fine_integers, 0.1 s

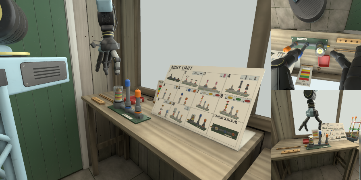R 516 -104 236, -5 -6 -100, 60 80 -8, 99, tips 0 -63 176, 30 124 157, 0 60 178, -30 124 157. Camera -216 -461 312, 93 28 -23, 28 -96 -1
51553,-10404,23560,-9799,-29514,1196,9929,0,-6271,17596,3034,12437,15718,0,5987,17799,-3034,12435,15709

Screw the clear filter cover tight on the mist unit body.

done
